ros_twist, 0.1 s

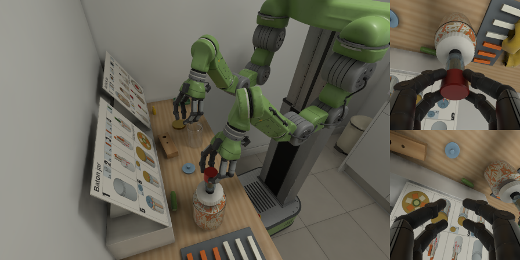R 592 5 323, 40 16 -90, -37 93 0, 24, tips 18 -20 147, 18 20 146, -18 20 147, -18 -20 147. L 597 238 270, 41 3 -91, -8 100 0, 22, tips 19 18 146, 18 -20 146, -18 -21 147, -18 21 146. Base. Camera 798 581 796, -30 -69 -66, -91 41 -1

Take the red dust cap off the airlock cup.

right_twist: {linear: {x: 0.000, y: 0.000, z: 0.000}, angular: {x: 0.00, y: 0.00, z: 0.00}}
right_gripper: {position: 0.024}
right_thumb: {thumb_x: 0.000, thumb_y: 0.000, thumb_z: 0.000}
right_index: {index_x: 0.000, index_y: 0.000, index_z: 0.000}
right_middle: {middle_x: 0.000, middle_y: 0.000, middle_z: 0.000}
right_ring: {ring_x: 0.000, ring_y: 0.000, ring_z: 0.000}
left_twist: {linear: {x: 0.001, y: 0.000, z: 0.031}, angular: {x: 0.00, y: 0.00, z: 0.00}}
left_gripper: {position: 0.007}
left_thumb: {thumb_x: 0.000, thumb_y: 0.000, thumb_z: 0.000}
left_index: {index_x: 0.000, index_y: 0.000, index_z: 0.000}
left_middle: {middle_x: 0.000, middle_y: 0.000, middle_z: 0.000}
left_ring: {ring_x: 0.000, ring_y: 0.000, ring_z: 0.000}
cmd_vel: {linear: {x: 0.000, y: 0.000}, angular: {z: 0.00}}
